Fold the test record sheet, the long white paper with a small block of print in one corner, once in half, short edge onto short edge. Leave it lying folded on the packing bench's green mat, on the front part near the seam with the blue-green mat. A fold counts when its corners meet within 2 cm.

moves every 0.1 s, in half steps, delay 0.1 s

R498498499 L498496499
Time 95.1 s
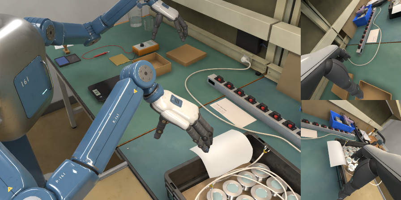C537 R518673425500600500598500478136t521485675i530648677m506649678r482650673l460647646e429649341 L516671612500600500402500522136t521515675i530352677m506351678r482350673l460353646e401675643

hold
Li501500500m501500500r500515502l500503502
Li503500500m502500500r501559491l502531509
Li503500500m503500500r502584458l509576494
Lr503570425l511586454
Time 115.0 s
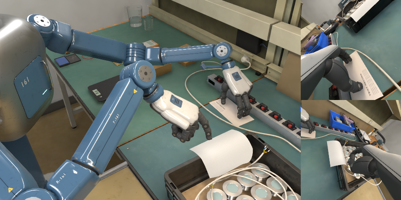C537 R518673425500600500598500478000t546611634i541656672m507557591r486554584l469553578e429649341 L588726524505600502456500590102t529495677i530372678m506373677r486446584l470446577e470678578

L498504499
Lt503501500i500500501
L496504499i499501500
Lt501501500i499502500
Lt499500500i499503499
Li499504499
Lt499499500
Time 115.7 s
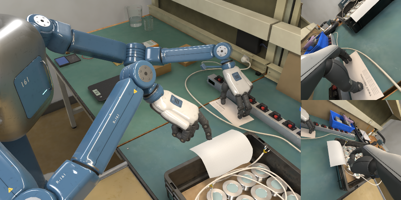C537 R518673424500600500598500478000t546611634i541656672m507557591r486554584l469553578e429649341 L588726523505600502456500590102t530497677i529373678m506373677r486446584l470446577e470678578

L498504500502500501500t499498500i500502500
Li501501501
Li502503502m500499501
Lt501500500
Li502501501
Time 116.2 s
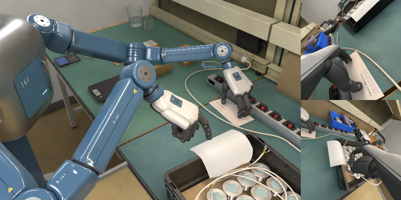C537 R518673425500600500598500478000t546611634i541656672m507557591r486554584l469553578e429649341 L588725524504600502456500590100t529495677i530375679m506372678r486446584l470446577e471678577

L494506500i501499500
Li501496499
Li500495499
L498496499500500500500i500494498
Lt500501500i499494499m500502499
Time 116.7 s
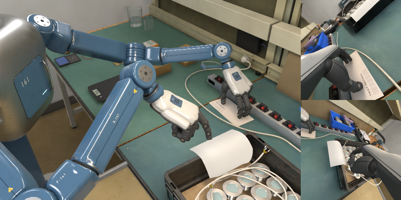C537 R518673425500600500598500478000t546611634i541656672m507557591r486554584l469553578e429649341 L588726524505600501456501590103t530495677i531370678m506372678r486446584l470446577e470678578

Li499500500
Li500503501m500501500
Li500505501m500499500
L498498499
hold
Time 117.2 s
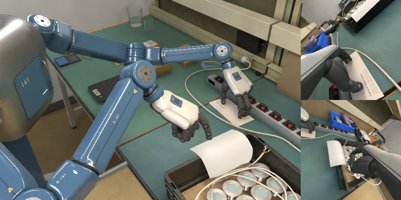C537 R518673425500600500598500478000t546611634i541656672m507557591r486554584l469553578e429649341 L588726523504600502456501590102t530496677i530372678m506373678r486446584l470446577e470678578

L498500499
L498502499
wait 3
L496504501
hold
L498504499502500500500
L498504499
hold
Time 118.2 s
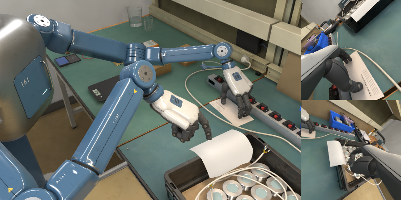C537 R518673425500600500598500478000t546611634i541656672m507557591r486554584l469553578e429649341 L588726523505600502456500590102t530496677i530373678m506372678r486446584l470446577e470678577

Li500499500
L496506501500500500500i500499500
Li500498500
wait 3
Lt500479500i500503500m500509500
Lt498476500i501512500
Lt496476500
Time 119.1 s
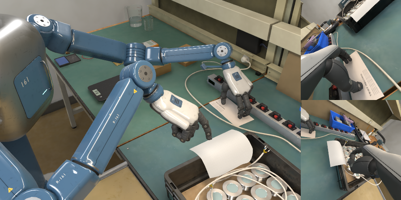C537 R518673425500600500598500478000t546611634i541656672m507557591r486554584l469553578e429649341 L588726524504600502456500590094t530491677i530373678m506377678r486446584l470446577e470678577

Lt496477499
Lt498480498i500505500
Lt502486499i500505500
Lt503497499i500506500
Lt501512500
